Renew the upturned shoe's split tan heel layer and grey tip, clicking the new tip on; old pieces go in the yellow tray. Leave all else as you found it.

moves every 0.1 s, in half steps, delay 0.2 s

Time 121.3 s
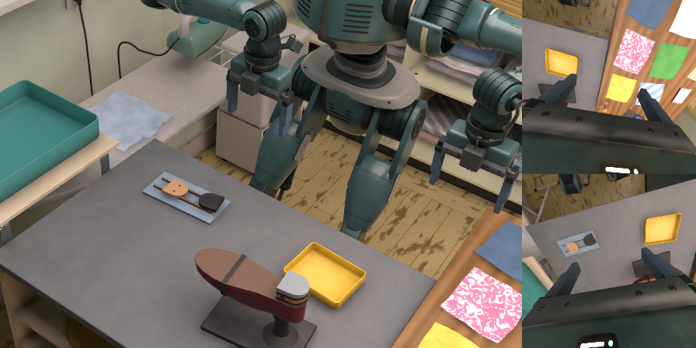C540 R513717546500600500583500444110e461673599 L604712494500600499582500443110e665670539

hold
B500500494
B500500480
B500500462
B500500447
B500500438
B500500438
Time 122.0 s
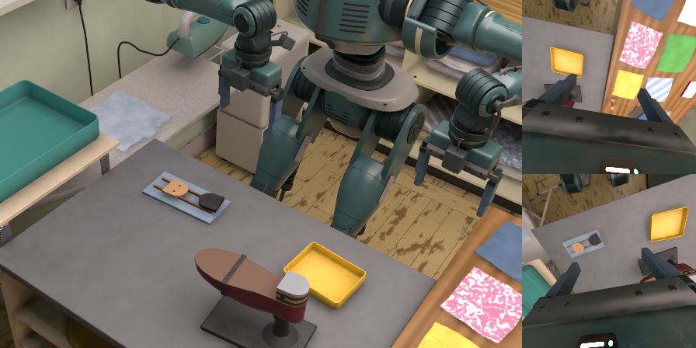C540 R505717552500600500577500437110e458673609 L591712492499600499577500436110e655670530

B500500446
B500500460
B500500479
hold
hold
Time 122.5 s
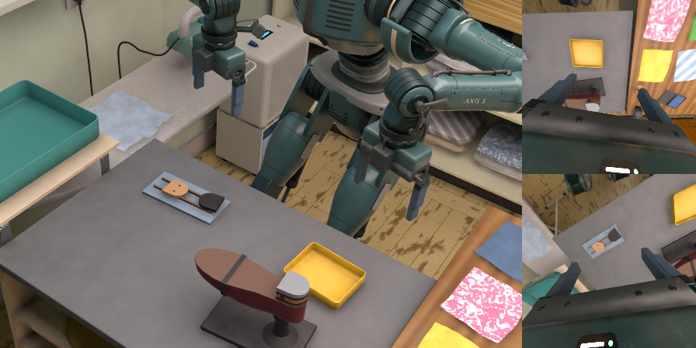C540 R492717564500600500566500425110e456673628 L566712490500600499565500424110e636670517

hold
hold
R492500514 L495506492500510500460
R483500532 L489512479500524500460
R467500556 L479522463500542500460
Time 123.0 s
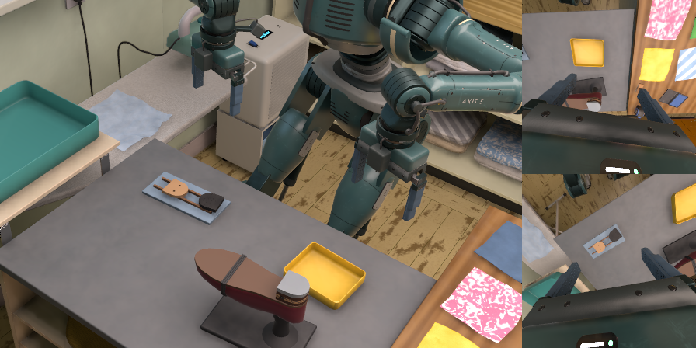C540 R492717565500600500566500425110e455673629 L566713489499600499563500422104e636669517

R455500578 L472530449500558500500
R447500592 L467534440500568500500
R447500595 L466534439500570500500
R447500595 L466534439500570500500e441484478
R445500596 L467536436500572500500e438486480
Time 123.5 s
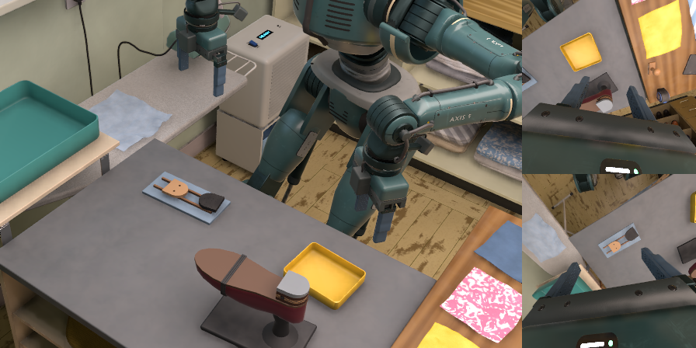C540 R481717584500600500566500425110e446674650 L559720477500600500517500402064e626666512

R446500594 L466534439498570501500e436490481
R450500586 L468532442498566501500
R463500568 L476524454498552501500
R475502547 L484516470498534501500
R488500522 L493508485498516501500
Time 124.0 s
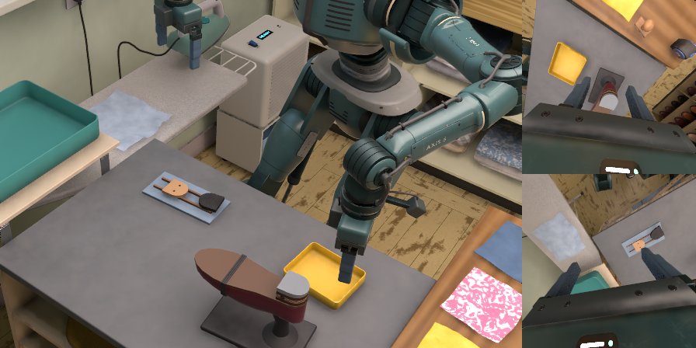C540 R468717607501600500566500425110e444676677 L551729462500600501460500408064e610664507

L497502495500506500500
hold
hold
L488502503
L472504508
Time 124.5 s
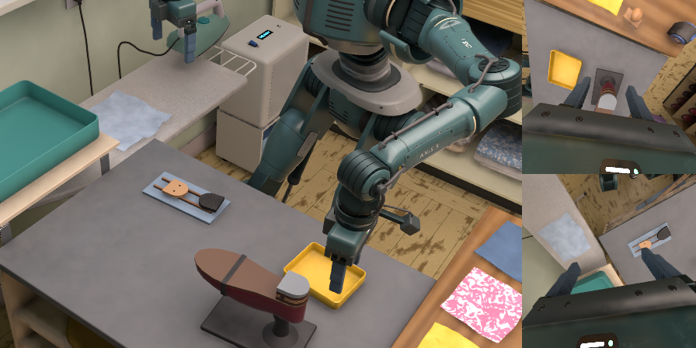C540 R466717610500600500566500425110e444676680 L550730460500600500453500412064e608665507

L446506515
L427510523
L422518523497500499500
L433524521
L458528512
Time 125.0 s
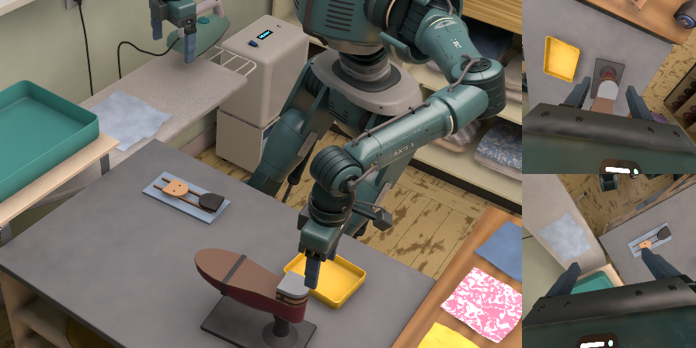C540 R466717610500600500566500425110e444676680 L534733465500600499454500411064e598665506

L482526505e481504500
R500500500 L497516502
L500504500
hold
hold
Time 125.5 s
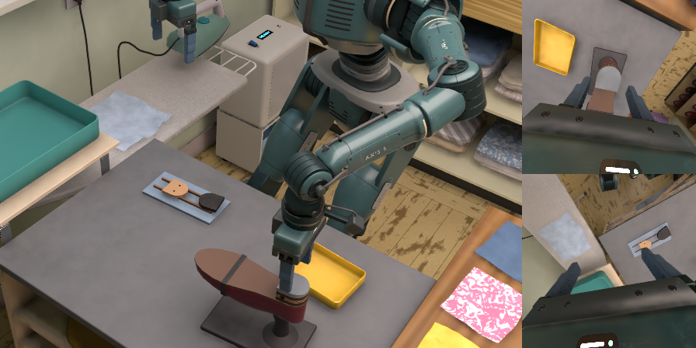C540 R466717610500600500566500425110e444676680 L530737466500600499454499411064e592666506

L503516501
L503530501
L503536501
L500530500
L500518500
hold
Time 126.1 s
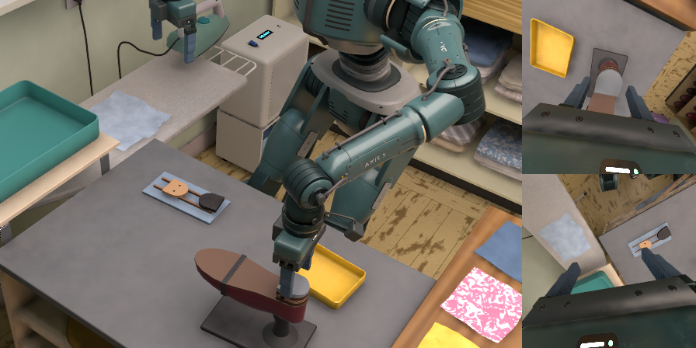C540 R466717610500600500566500425110e444676680 L531742466500600499454500411064e592669506

hold
L500498500500498500469
hold
hold
hold
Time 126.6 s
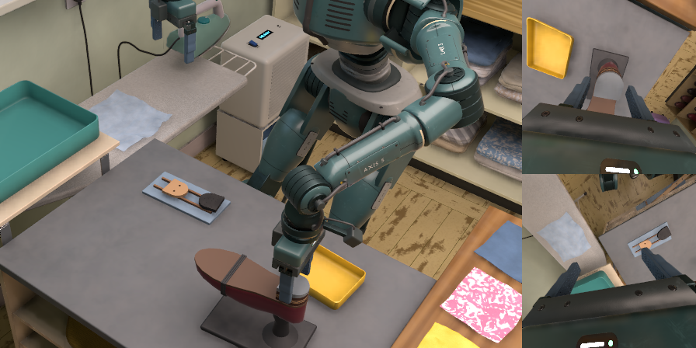C540 R466717610500600500566500425110e444676680 L531744466500600499454500411057e592669505

hold
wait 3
L500494500
L500488500
L498480501
L498476501
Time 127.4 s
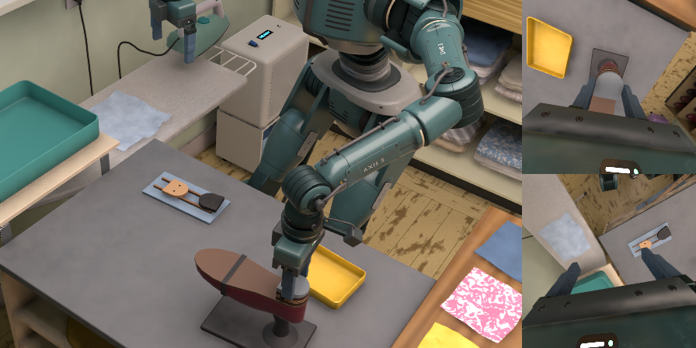C540 R466717610500600501566500425110e444676680 L531744466500600499454500411047e592669505

L500490500
hold
hold
hold
L502490506500502500500
L506482517
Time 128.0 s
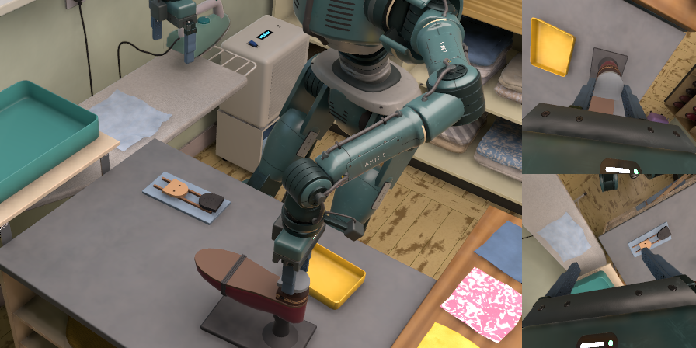C540 R466717610500600500566500425110e444676680 L530740466500600499454500411047e592668506

L515486547501506502500e539482502
L525500577503510501500
L528522593502512499500
L529540595502510499500
L528560589502510499500
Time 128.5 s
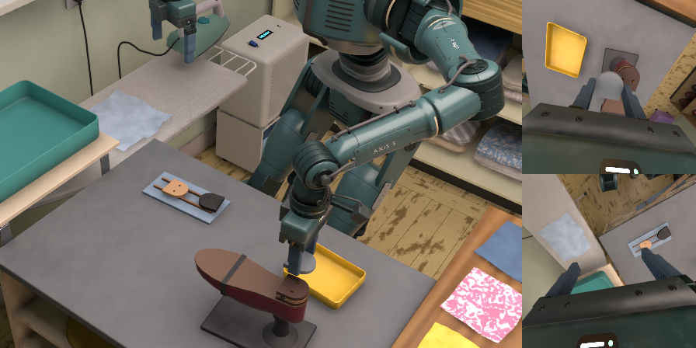C540 R466717610500600500566500425110e444676680 L535740480500600500449500414047e603665506

L526572578501510502500e529532501
L524582572501510502500
L522584569500508500500
L522584569502508499500
Re498500501 L519578564500508500500e502540499
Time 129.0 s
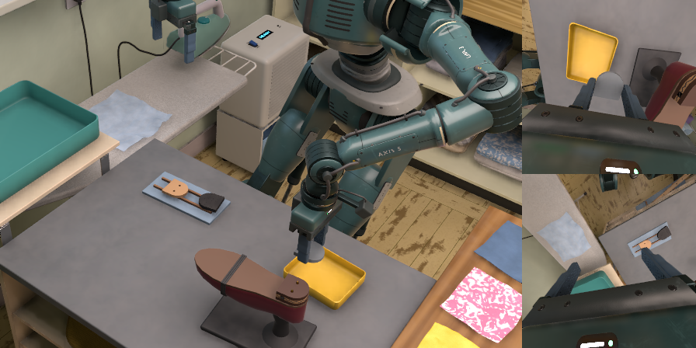C540 R466717610500600500566500425110e444676680 L542761502500600500441500419047e610672506

L517560549500506500500
L512540530
L505518516
L502506506
hold
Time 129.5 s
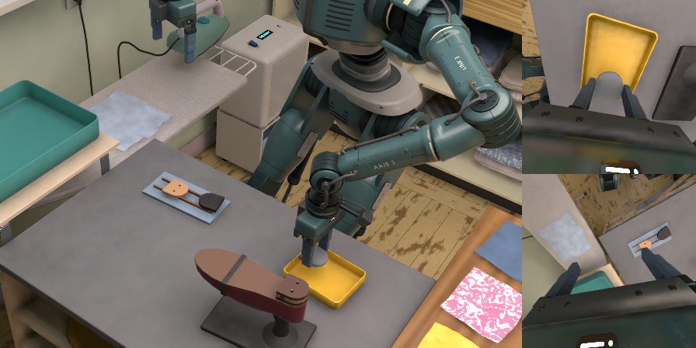C540 R466717610500600500566500425110e444676680 L545773511500600500438500421047e610679506

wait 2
L498510497500502500500
L497522492
L498532494
L499534498
L498532501
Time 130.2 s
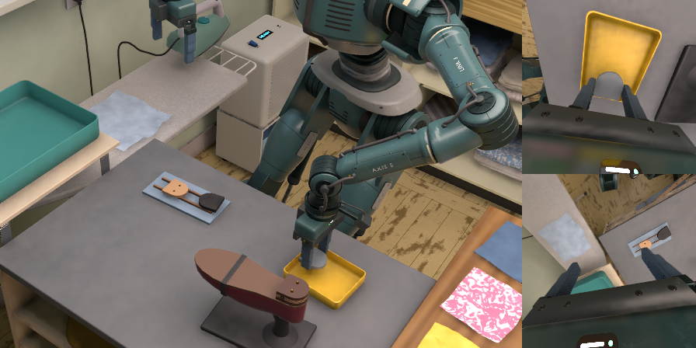C540 R466717610500600500566500425110e444676680 L545776510500600500438500422047e608681506

L500526500
L500516500
hold
hold
hold
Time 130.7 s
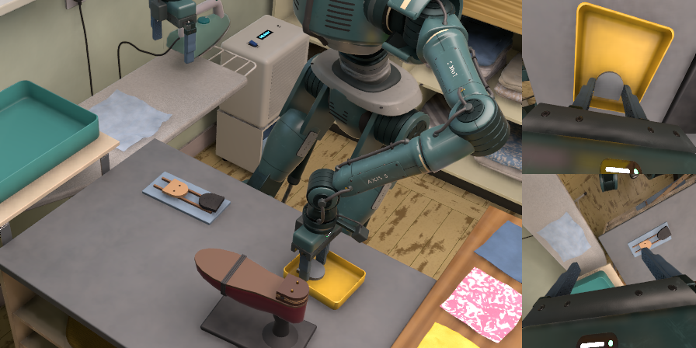C540 R466717610500600500566500425110e444676680 L544782510500600500438500422047e606683506

L500500500
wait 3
L500500500500500500510
L500500500500500500508
hold
hold
L500496500
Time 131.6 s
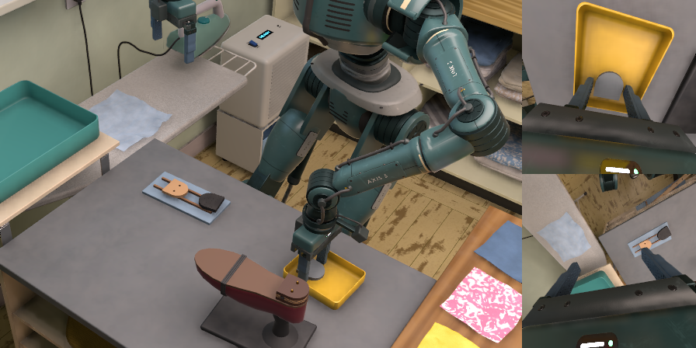C540 R466717610500600500566500425110e444676680 L544782510500600500438500422055e606683506

L500482500
L501464497500500500507
L497444492
L494430480500498500500
L486420459500496500500
L482418445500492500500
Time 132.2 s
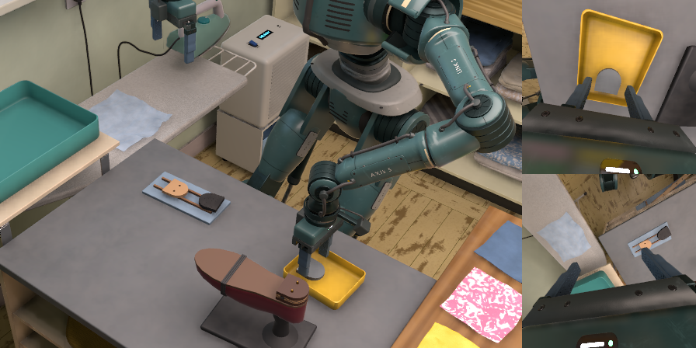C540 R466717610500600500566500425110e444676680 L544773509500600500438500422062e610679506

L478416438500492500500e498470501
L478418436500492500500e490470499
L478418436500492500500
L480426439500492500500
L481442443500492500500
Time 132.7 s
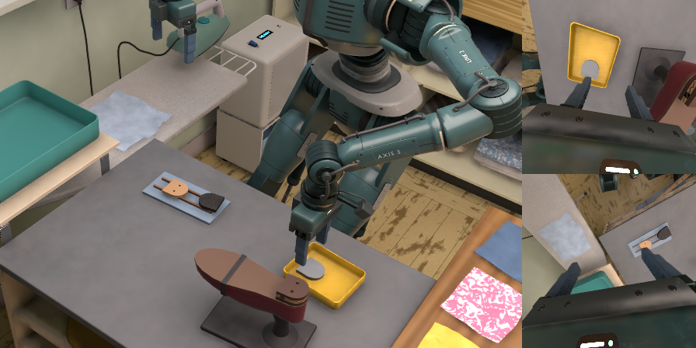C540 R466717610500600500566500425110e444676680 L539751495500600500443500418062e610672507

L481456441500492500500
L477464427499492498500
L473472416499490498500
L473484420500490500500e437498495
L478498436498492501500e446500496
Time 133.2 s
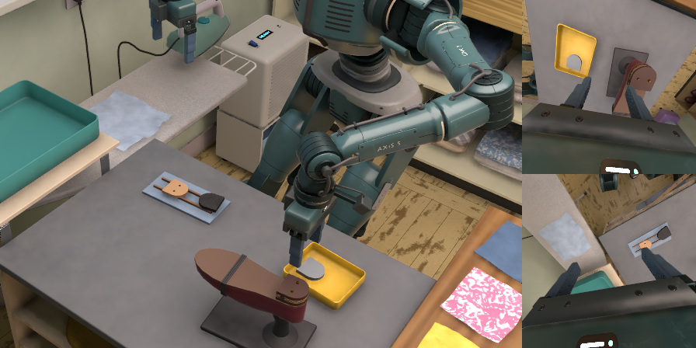C540 R466717610500600500566500425110e444676680 L534738478500600500449500414062e601670506

L490514461
L497522483
L500514496500498500500
hold
hold
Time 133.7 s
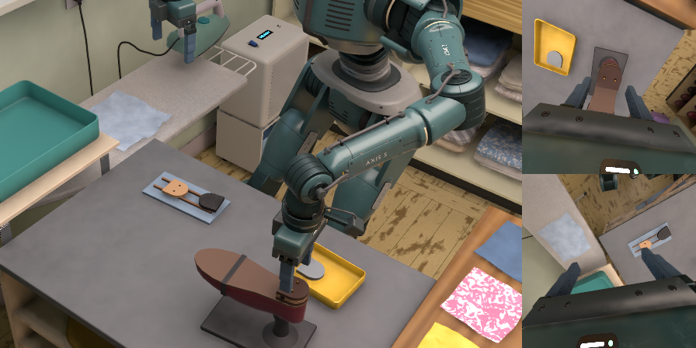C540 R466717610500600500566500425110e444676680 L530739466500600500453500412062e593671505

hold
L500510500
L498520501
L499530503500502500500
L499532503
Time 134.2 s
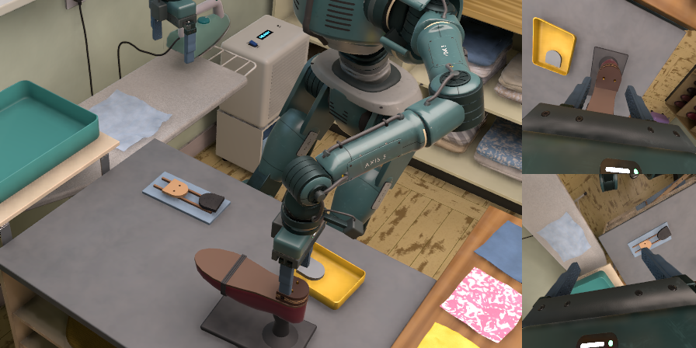C540 R466717610500600500566500425110e444676680 L530740466500600500454500411062e593672505

L500528500
L500522500
hold
hold
L500500500
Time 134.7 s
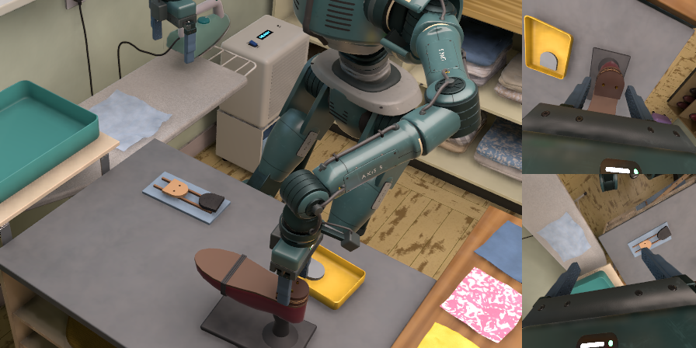C540 R466717610500600500566500425110e444676680 L530747467500600500453500412062e592674505

L500500500500500500473
hold
hold
hold
hold
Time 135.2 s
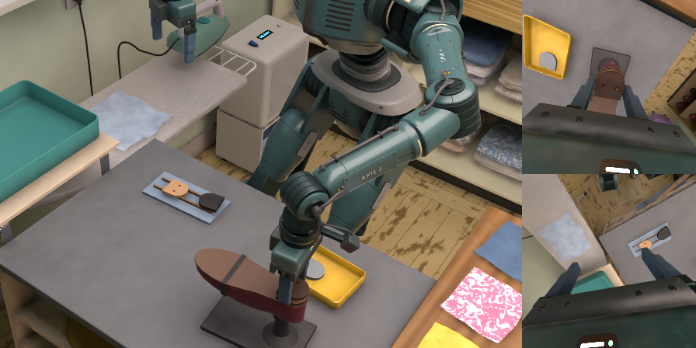C540 R466717610500600500566500425110e444676680 L530747467500600500453500412047e592674505

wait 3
L500486500
L501470502
L505458508
L514460522500502500500
L534476550500508500500e559478503
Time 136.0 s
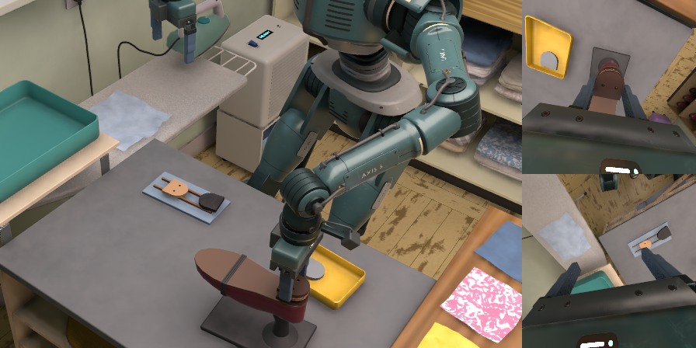C540 R466717610500600500566500425110e444676680 L530743467499600500453500412047e594672505

L552494571500512500500
L555510576502512499500
L548522569502510499500
L539542558502508499500
L535564549500508500500
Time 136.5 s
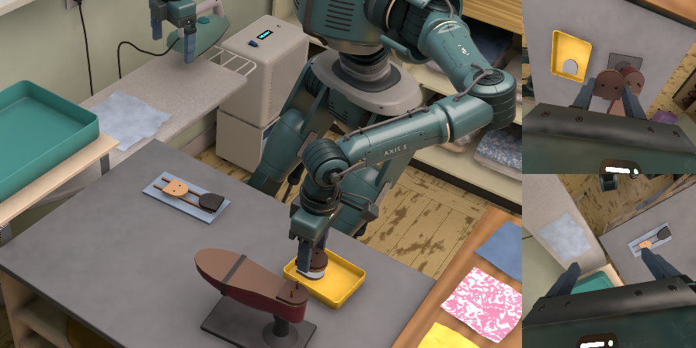C540 R466717610500600500566500425110e444676680 L541741483500600500446500416047e611671507

L535582549500508500500
L538592552500508500500e520520506
L539594554503508501500
L535588551501508502500
L527568540500506500500
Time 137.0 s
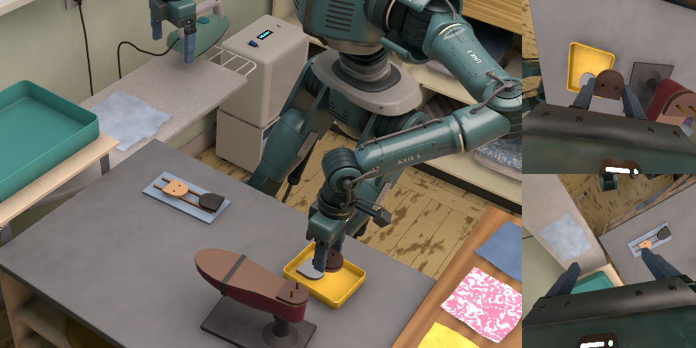C540 R466717610500600500566500425110e444676680 L550760495500600499441500420047e619676508

L519546526
L509522511500502500500
L503508505
hold
hold
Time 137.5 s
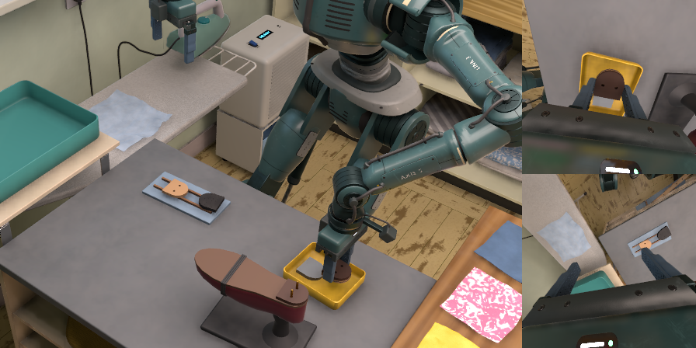C540 R466717610500600500566500425110e444676680 L555773502500600500437500422047e620679509

L502510496
L504522495
L505532497
L502534499
L500532500
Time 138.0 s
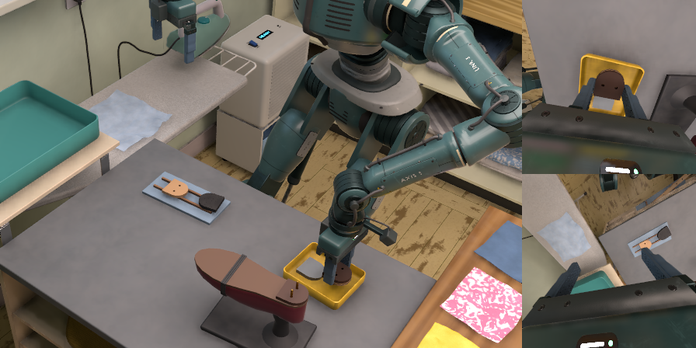C540 R466717610500600500566500425110e444676680 L556776501500600500437500422047e619681509

L500526500
L502514499
hold
hold
L500500500
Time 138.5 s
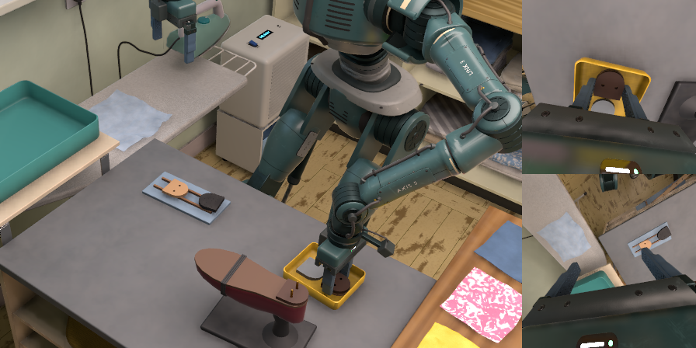C540 R466717610500600500566500425110e444676680 L556782501500600500437500422047e616682508

hold
hold
hold
L500500500500500500510
L500500500500500500508
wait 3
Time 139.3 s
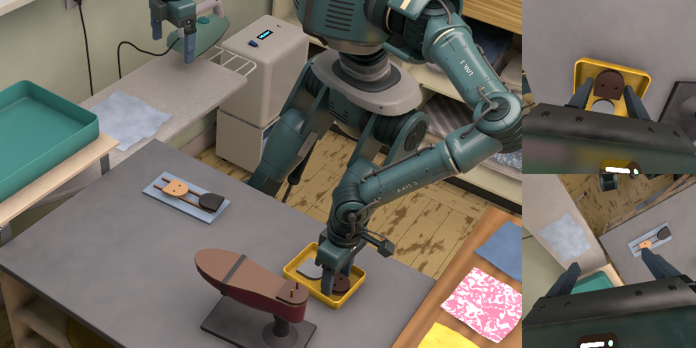C540 R466717610500600500566500425110e444676680 L556782501500600500437500422055e616682508

L502488499
L500474500500498500500
L495460503
L485456510500500500507
L460464527500498500500
L433476547500496500500
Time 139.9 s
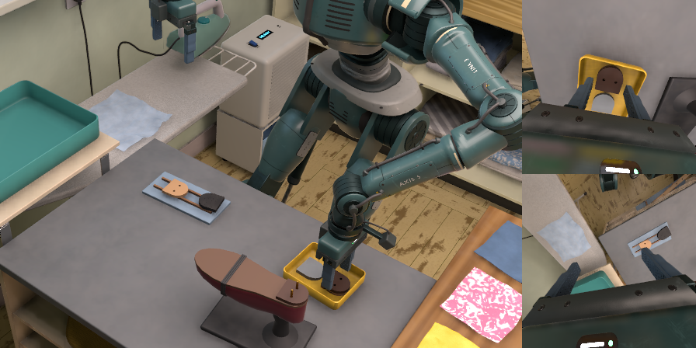C540 R466717610500600500566500425110e444676680 L554773503500600500438500421059e619680509

L416488562500496500500e420496482
L411494566500496500500
L410496567500496500500
L407496566500494500500
L409496565
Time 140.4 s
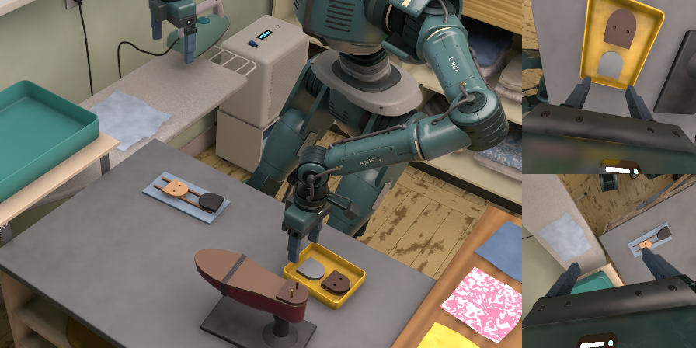C540 R466717610500600500566500425110e444676680 L534771517500600500441500419062e600680505

L409496565500496500500
L410496567500496500500e402508517
L410496567500494500500e402508524
L407496566e400506532
L408496568501496502500e406510538
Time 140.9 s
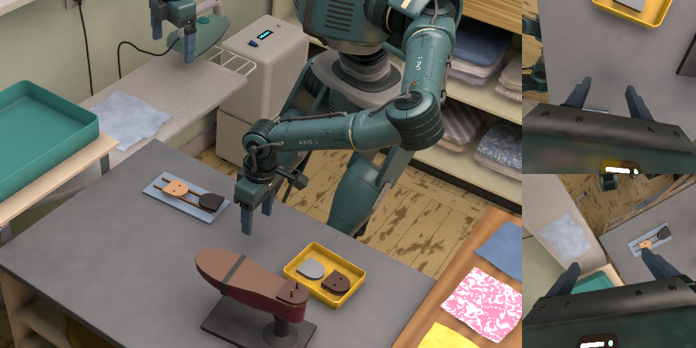C540 R466717610500600500566500425110e444676680 L510770535500600500445500417062e573683509

L409494565499496503500e412512544
L409496565500494500500e414512552
L409498565500494500500e413512560
L407496566
L414500562498496501500
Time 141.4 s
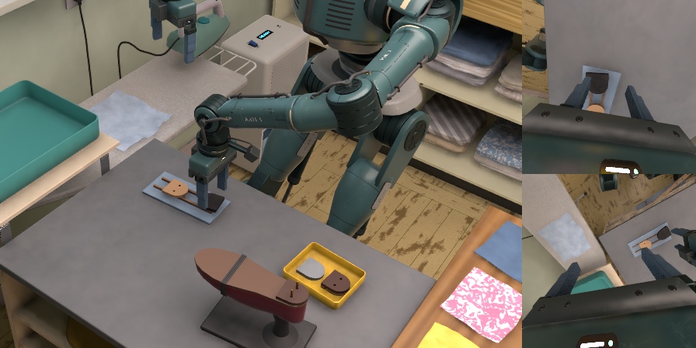C540 R466717610500600500566500425110e444676680 L487769552501600500449500414062e549686521

L422508556
L446520539499498503500
L474526519501498502500
L493520504
hold
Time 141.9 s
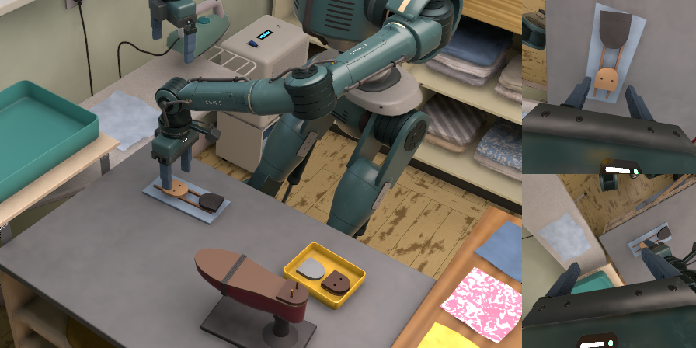C540 R466717610500600500566500425110e444676680 L470772565500600500451500413062e535692536

hold
hold
L499512503498502501500
L498526508
L498532508500502500500
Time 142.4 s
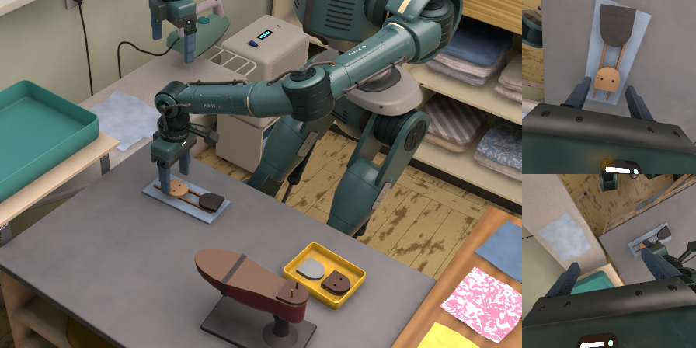C540 R466717610500600500566500425110e444676680 L470774565500600500451500413062e535693537

L499528503
L502518499
hold
hold
L500500500500500500473
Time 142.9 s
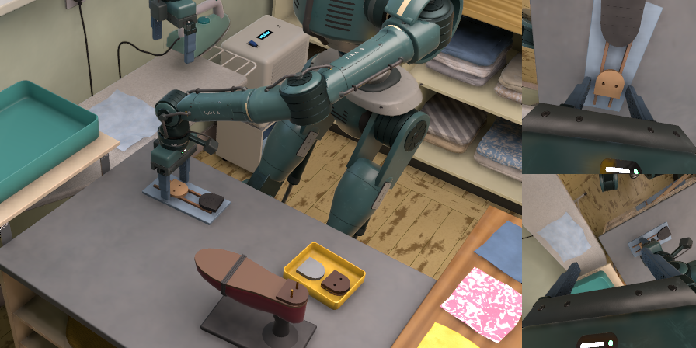C540 R466717610500600500566500425110e444676680 L470779566500600500450500413062e535696539

hold
hold
hold
hold
hold
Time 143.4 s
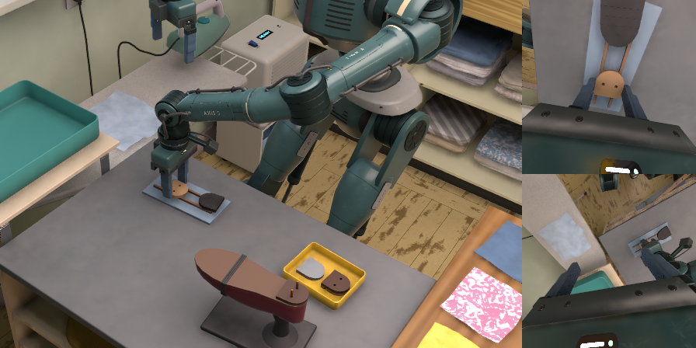C540 R466717610500600500566500425110e444676680 L470779566500600500450500413047e535696539

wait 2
L500486500e498486497
L502470496e501474487
L515456474
L531450452
L542450428
L550454419
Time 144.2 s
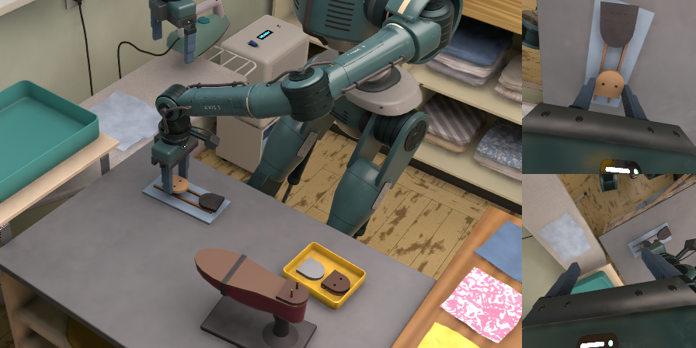C540 R466717610500600500566500425110e444676680 L472773563500600499450499413047e538690533

L554458414502498499500e562464437
L554458414
L553458412
L553458412
L553458412
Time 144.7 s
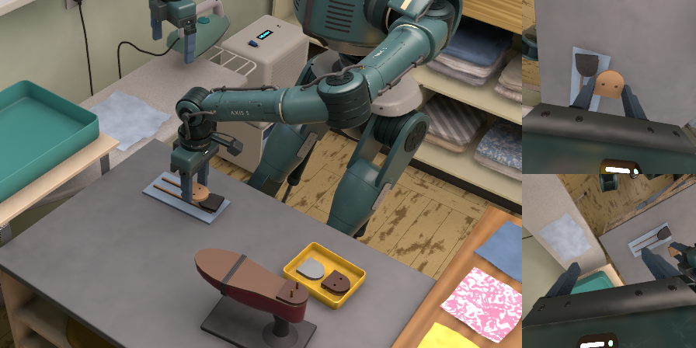C540 R466717610500600500566500425110e444676680 L486760539499600500451500413047e555682517

L553458415499498498500e565470468
L554460414e568470473
L553460412500498500500e566476477
L553460412e568482481
L553462412e561486485
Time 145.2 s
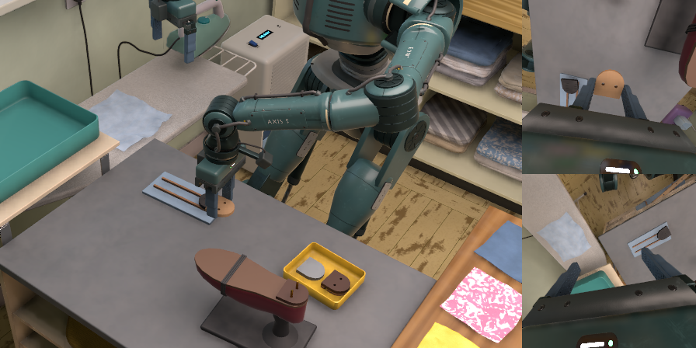C540 R466717610500600500566500425110e444676680 L499750518500600500451500413047e573675508

L554466409e555486489
L557474407499498498500
L557478407
L557480407
L557482407
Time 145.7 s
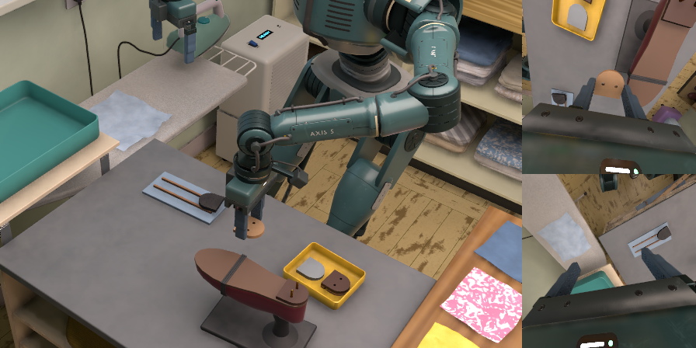C540 R466717610500600500566500425110e444676680 L513741494500600500452500412047e588673506

L556484408500498500500e525494498
L553492415
L545500425
L529514453
L512520478
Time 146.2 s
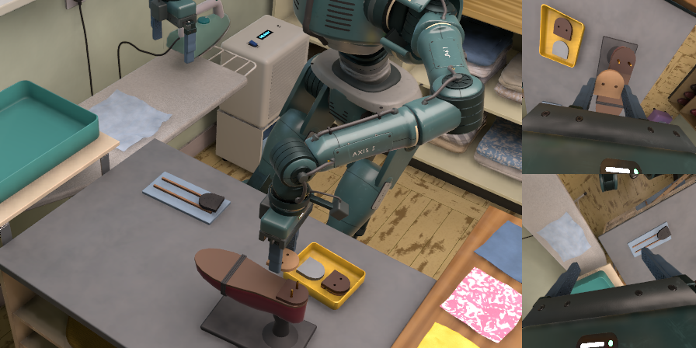C540 R466717610500600500566500425110e444676680 L527738471500600500453500412047e594673505

L501516494
hold
hold
L501500502
hold
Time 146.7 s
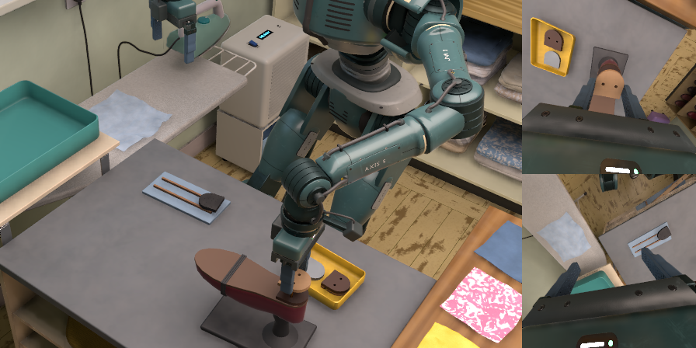C540 R466717610500600500566500425110e444676680 L530741466500600500453500412047e594674505

L500504500
L500506500
L500510500
L500510500
L500510500
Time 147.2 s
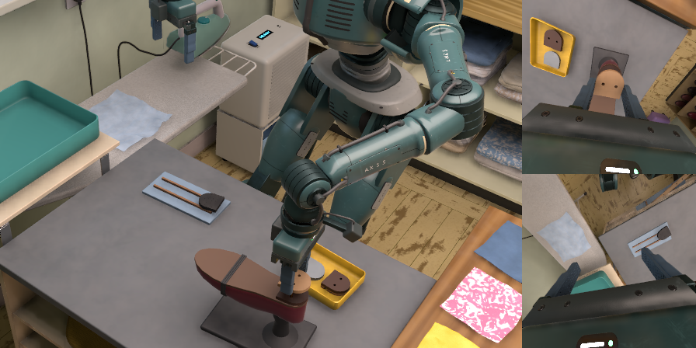C540 R466717610500600500566500425110e444676680 L530742467500600500453500412047e594675505

L500510500
L500512500
L500512500
L500514500
L500512500
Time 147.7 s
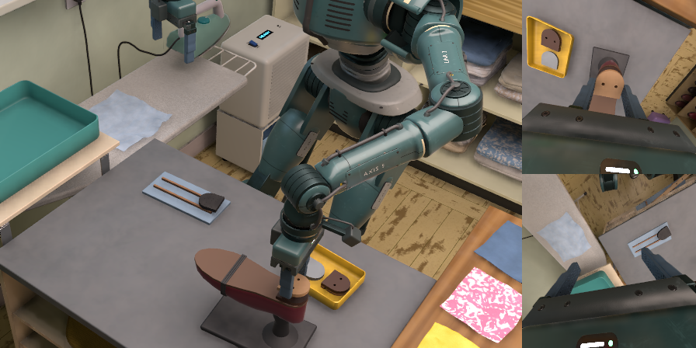C540 R466717610500600500566500425110e444676680 L530745467499600500453499412047e594676505

L500510500
L500510500
hold
hold
hold
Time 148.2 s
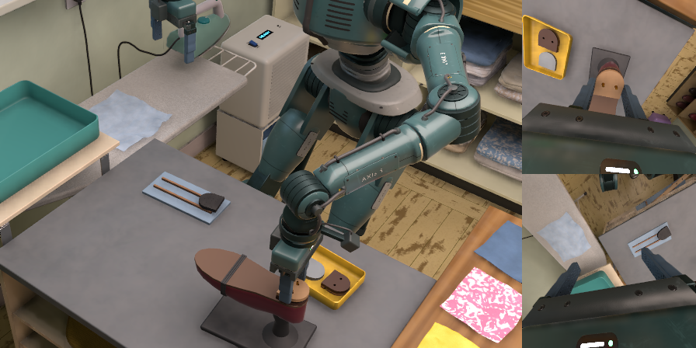C540 R466717610500600500566500425110e444676680 L530747467500600500453500412047e593677505

L500500500500500500510
L500500500500500500508
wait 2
L500498500
L500484500
L502468503500500500507
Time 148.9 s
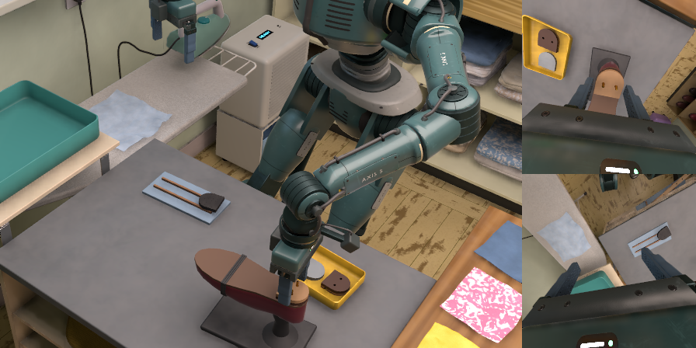C540 R466717610500600500566500425110e444676680 L530747467500600500453500412055e593677505

L512462516500502500500
L525466532500506500500
L544482558500508500500e569484504
L555496576502512499500e581488508
L553510573502512499500
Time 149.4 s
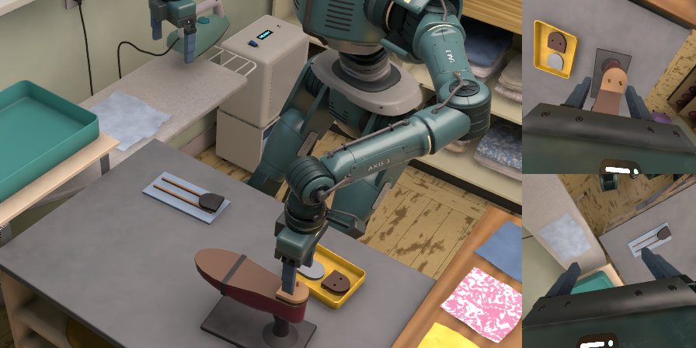C540 R466717610500600500566500425110e444676680 L533740471499600499451499413062e603673505

L544522558502510499500
L538548549502508499500
L536568550502506499500
L540580553500508500500
L541584554501508502500
